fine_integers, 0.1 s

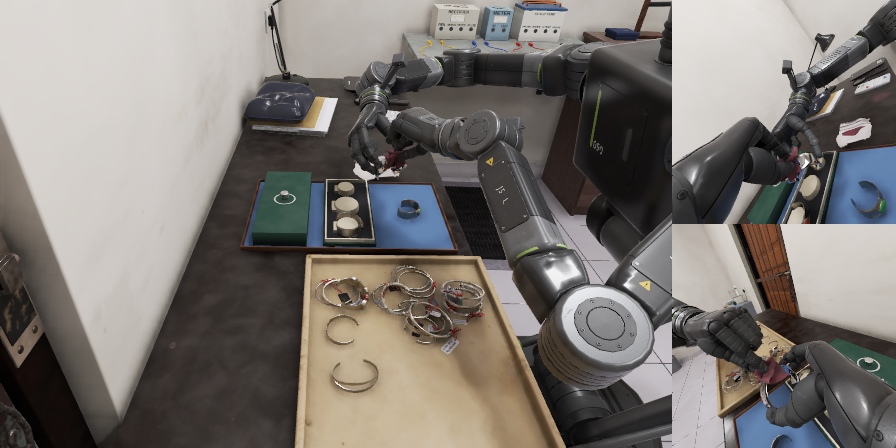R 484 -80 142, -48 66 -58, 77 63 8, 64, tips 14 8 125, 24 86 126, 5 88 126, -10 43 56, -22 42 50. L 467 -52 175, 33 -47 -82, -47 67 -57, 0, tips 16 -38 125, 16 -54 126, 6 -45 63, -10 -43 56, -22 -42 51. Base. Camera 601 750 543, -2 -83 -55, -100 0 2
48434,-8031,14215,-9228,-20564,-5787,6412,1373,799,12477,2439,8583,12568,550,8839,12565,-994,4295,5552,-2201,4168,5049,46736,-5189,17550,-8502,27046,-8557,0,1556,-3844,12531,1621,-5366,12620,639,-4480,6279,-1013,-4332,5584,-2179,-4161,5098,0,0,0

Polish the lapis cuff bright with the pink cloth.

48392,-7936,14255,-5663,-22314,-7731,4961,1561,2591,12362,2275,7810,12547,647,7825,12434,-1010,4276,5570,-2170,4167,5041,47644,-4730,17329,-8503,27039,-8578,0,1684,-5933,11732,2038,-3262,11741,640,-4482,6269,-1026,-4362,5560,-2140,-4160,5100,-15,16,2
